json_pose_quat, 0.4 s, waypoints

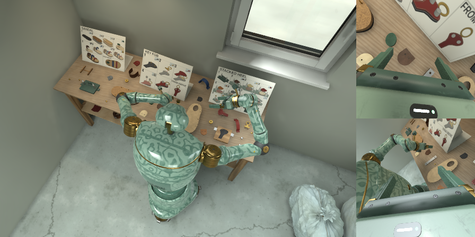R 411 -159 404, -2 85 -53, 88 -23 -41, 110. L 489 242 104, 47 31 -83, 53 -85 -1, 110. Base. Camera -377 -247 1589, 44 19 -88, 38 -93 -1
{"right": {"position": [0.411, -0.159, 0.404], "rotation": [0.423, -0.747, -0.453, -0.241], "gripper": 0.110}, "left": {"position": [0.489, 0.242, 0.104], "rotation": [0.087, -0.918, -0.264, -0.282], "gripper": 0.110}, "base": [0.000, 0.000, 0.000]}

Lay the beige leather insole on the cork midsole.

{"left": {"position": [0.493, 0.092, 0.094], "rotation": [0.035, -0.949, -0.106, -0.294]}}
